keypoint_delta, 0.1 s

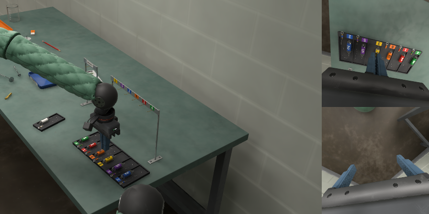R 3 785 545, 0 100 0, 1 0 100, 110. L -135 907 1138, 1 100 0, -69 1 72, 3. Camera 998, 4 54 84, 100 -7 0

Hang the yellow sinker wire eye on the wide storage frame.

R500500500500500500500500500 L497464505495499505501500498
